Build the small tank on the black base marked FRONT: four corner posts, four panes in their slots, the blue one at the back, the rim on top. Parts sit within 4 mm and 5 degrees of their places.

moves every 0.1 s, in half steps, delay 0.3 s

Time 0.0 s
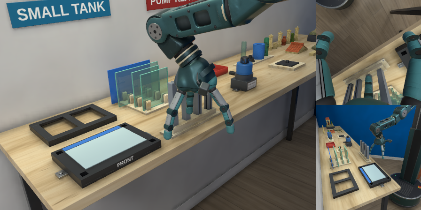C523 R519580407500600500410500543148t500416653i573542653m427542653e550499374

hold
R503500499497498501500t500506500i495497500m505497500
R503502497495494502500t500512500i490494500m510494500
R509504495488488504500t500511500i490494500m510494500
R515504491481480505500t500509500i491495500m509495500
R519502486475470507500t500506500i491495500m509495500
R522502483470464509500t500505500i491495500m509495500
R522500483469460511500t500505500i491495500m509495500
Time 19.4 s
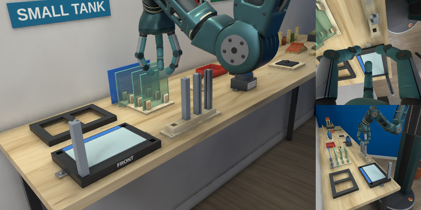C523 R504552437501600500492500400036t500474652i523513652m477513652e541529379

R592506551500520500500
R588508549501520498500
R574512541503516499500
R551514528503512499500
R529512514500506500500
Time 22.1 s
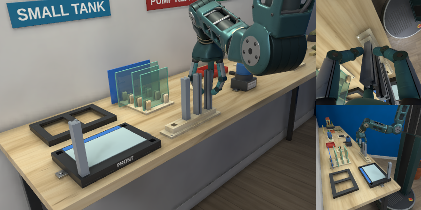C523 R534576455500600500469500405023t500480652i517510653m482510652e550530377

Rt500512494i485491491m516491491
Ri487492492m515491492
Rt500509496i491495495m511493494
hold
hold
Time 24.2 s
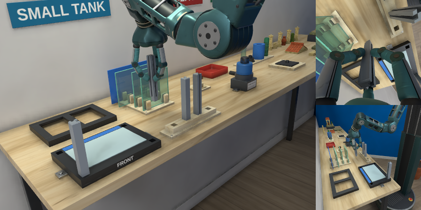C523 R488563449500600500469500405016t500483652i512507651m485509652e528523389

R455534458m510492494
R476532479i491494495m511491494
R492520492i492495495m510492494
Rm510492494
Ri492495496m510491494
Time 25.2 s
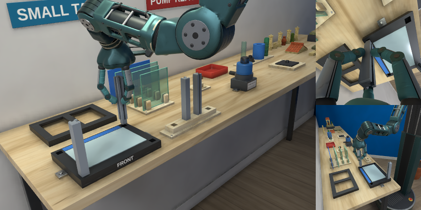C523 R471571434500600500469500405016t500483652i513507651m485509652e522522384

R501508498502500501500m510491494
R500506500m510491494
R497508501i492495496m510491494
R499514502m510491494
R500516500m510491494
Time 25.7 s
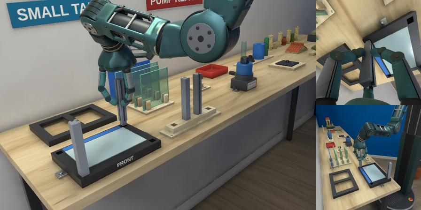C523 R471573433498600503469502405016t500483652i513507651m485509652e523523383

R503516499i493495496m510491494
R500512500i493495496m510491494
R500506500i493495496m510490494
R500502500i493495496m510490494
Ri493495496m510490494
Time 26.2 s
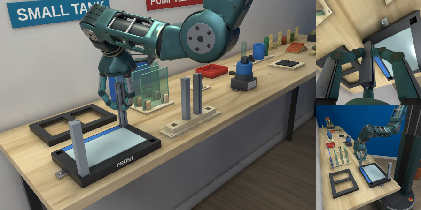C523 R471577434498600503469502405016t500483652i513507651m485509652e524523382

Ri493495496m510490494
Rt500507497i495496497m507493495
Rt500502499i498499499m503497499
Rt500499500i501500500m499500500
Rt500499500i501501500
Rt500498500i502501500m499501500
Rt500498500i502501500m498501500
Rt500494500i506504500m495503500
Rt500493500i507504501m494504500
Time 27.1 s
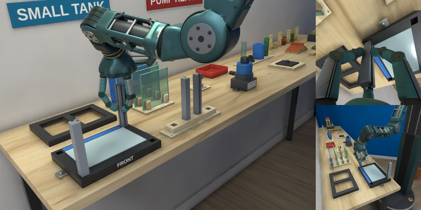C523 R471577433498600503469502405019t500481652i514508651m483510652e524523382

Rt500495500i507504501m496502500
hold
hold
hold
R500496500m499500500
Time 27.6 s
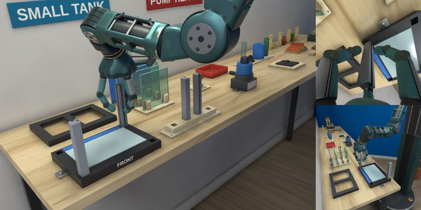C523 R471577434498600503469502405034t500474652i522512652m478513652e524523382

R500482500
R500462500
R502436501
R506414500
R515402500
R527400498
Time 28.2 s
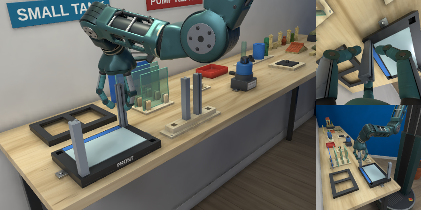C523 R471572434498600503469502405035t500474652i522513652m477513652e523523383

R548414498498500499500
R569434500496500498500
R589470500497500497500
R600500504497500497500
R605518513
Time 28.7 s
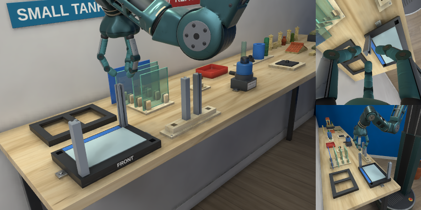C523 R478548433497600503469502405035t500474652i522513652m477513652e524523385

R602522520
R597524532499500497500
R594524539
R590524544
R580524542
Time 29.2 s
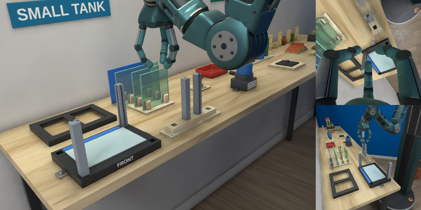C523 R504549436499600501469500405035t500474652i522513652m477513652e540528381

R556522532
R534520518
R514514508
hold
R500500500
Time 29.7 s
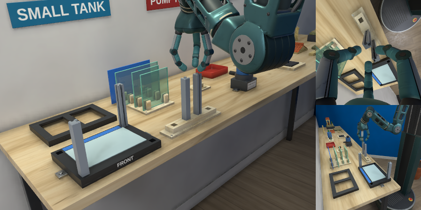C523 R524555446499600500469500405035t500474652i522513652m477513652e547530379

hold
R500502500
R500514500498500499500
R500528500
R500544500
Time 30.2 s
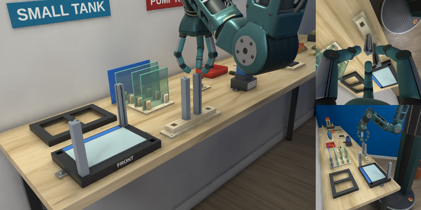C523 R525556447500600501469501405035t500474652i522513652m477513652e547530378

R500556500
R501562498
R500560500t500502500i498499500m502499500
R501550498t500501500
R500534500t500506498i492495497m507496497
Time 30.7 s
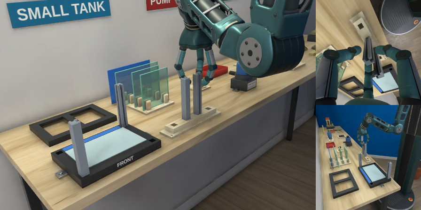C523 R525568447500600500470500405035t500474652i522513652m477513652e549530375

R500516500t500500501i499500500m499500500
R500506500t500504499i494497498m505497498
Rt500499501i502501502m498501502
Rt500502499i498499499m502499500
Rt500506498i493496497m507496498
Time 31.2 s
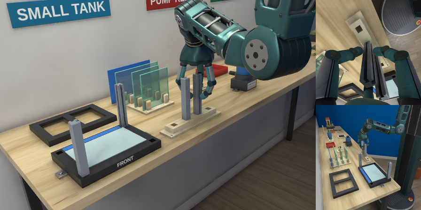C523 R525576447500600500469500405027t500477652i518510651m481511651e550531373

Rt500503501i497498501m502499501
Rm502499501
Rt500499500i501500500m501499499
Rt500505496i493496495m509495495
Rt500507496i491495494m510494494
Rt500505498i495497497m506496497
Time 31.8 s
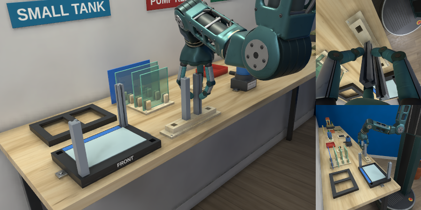C523 R525576447500600500470500405020t500481653i515508652m483510652e550531373

Rt500506498i494497497m507496497
hold
Ri494496497m508495496
R500496500t500507497m509495496
R500482500i493496496m509494495
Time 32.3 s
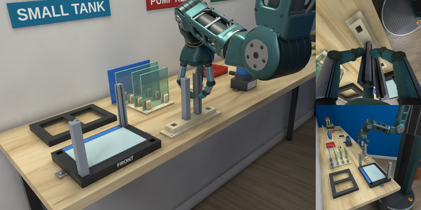C523 R525576447500600500470500405016t500482651i512507650m485508650e550531373

R500466500i493495496m509494495
R491448501i493495496m509494495
R477438503i493495496m509494495
R446440510t500508497i492495496m510493495
R418450516t500508496i492495495m510493494
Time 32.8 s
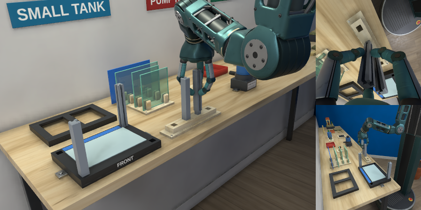C523 R525571447500600500469500405016t500482651i512507650m486508650e549530374

R399464519i492494495m510493494
R393476518t500509496i492494495m511493494
R391486518i492494495m511492494
R392494516t500509496i491494495m511492494
R392498510i491494494m512492493
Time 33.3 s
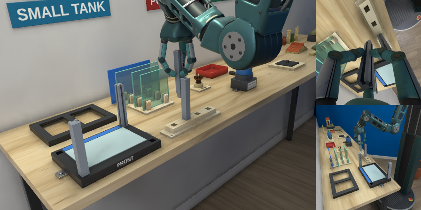C523 R507558450500600500470500405015t500482651i512507649m486508650e537526387

R392500501i491494495m512492493
R392502488i491494495m512492493
R394506474i491494495m512492493
R402510455i491494495m511491493
R410514441i492494495m511491493
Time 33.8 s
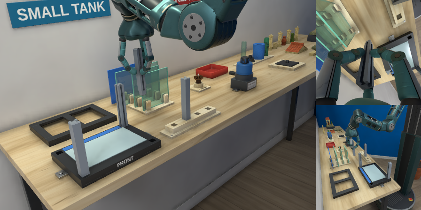C523 R478557452501600500469500405015t500482651i512507649m486508650e519517395

R420518426i492493495m511491493
R431518420i492493495m511491493
R442520411i492493495m511491493
R446522406i492493495m511491493
R449524403i492493495m511491493
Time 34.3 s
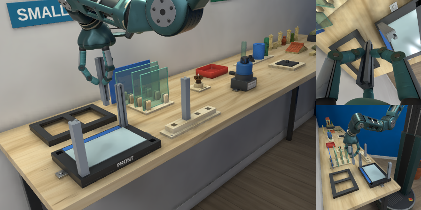C523 R454561438501600500469500405015t500482651i512507649m486508650e506511389

R450524406t500510495i492493495m511491493
R453522409i492493495m511491493
R458522418i492493495m511491493
R468520437i492493495m511491493
R480516459i492493495m511490493
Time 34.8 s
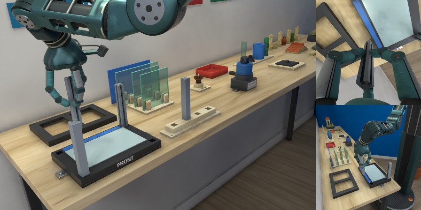C523 R440567413500600500469500405015t500482651i512507649m486508650e498508379

R491508481i492493495m511490493
R498504495500502500500i492493495m511490493
Ri492493495m511490493
Ri492493495m511490493
R500498500499498502500i492493495m511490493
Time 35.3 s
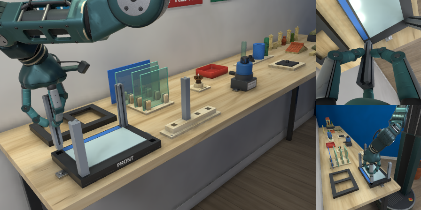C523 R434571401500600500469500405015t500482651i512507649m486508650e493505374

R502504496505496504500i492493495m511490493
R502510494508496508500i492493495m511490493
R502510494i492493495m511490493
R501506498i492493495m511490493
R500506500i493493495m511490493
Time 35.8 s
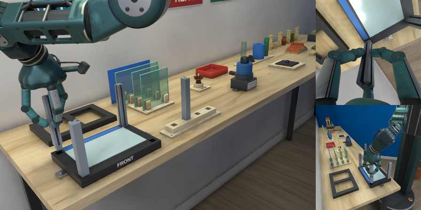C523 R434572401498600502470502405015t500482651i512507649m486508650e496507373

R500510500i493493496m511490493
R500514500i493493496m511489493
R500516500i493493496m511489493
R500514500i492492495m511489493
R500512500i492492495m511489493
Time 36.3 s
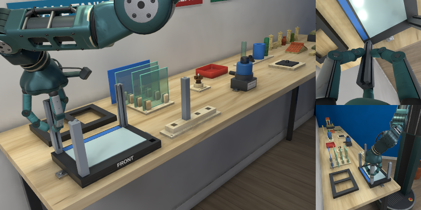C523 R434574400497600504471502404015t500482651i512507649m486508650e496507373

Ri493492495m511489493
R500502500i493492495m511489493
R502502501i493493495m511489492
Ri493493496m511489493
Rt500507497i495494497m508492495
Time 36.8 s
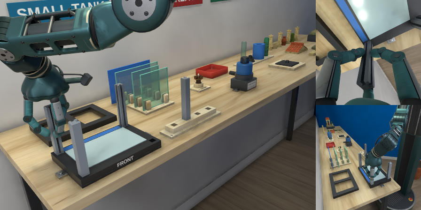C523 R434577400497600504471502404015t500482651i512507649m486508650e495507373

Rt500502499i498498499m503497499
Rt500499500i501500500m499500500
Rt500499500i501501500m499501500
Rt500498500i502501500m499501500
Rt500498500i502501500m498501500
Rt500497500i503502500m497502500
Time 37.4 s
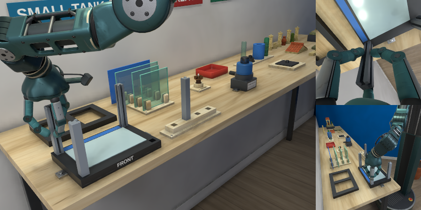C523 R435577400497600503471502404018t500481651i513507650m484509651e495507373

hold
Rt500497501i505503502m497502501
Rt500497501i506503502m497502501
Ri506503502m497502501
Rt500498501
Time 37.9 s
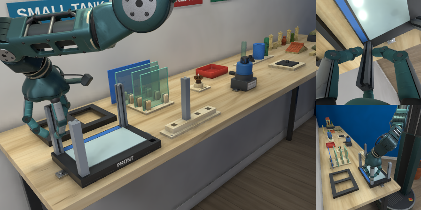C523 R435577400497600503471502404026t500477651i516509650m481511651e495507373

R500496500i503502501m498501501
R500482500
R500462500
R501436503
R504416506
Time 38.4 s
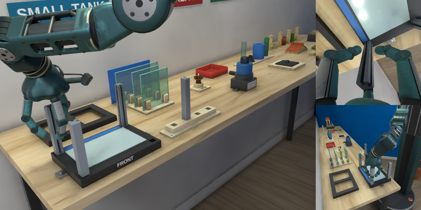C523 R435576400497600503471502404035t500474653i522513652m478513652e496507373

R508404512
R514400519500502500500
R522402531500504500500
R532412543501504498500
R544438561501506498500
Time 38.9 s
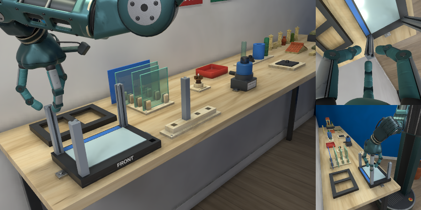C523 R436554403496600504470502405035t500474653i523513652m477513653e497508374

R554466574500508500500
R561498582500508500500
R564518581501508498500
R568530576501510498500
R573532569500512500500
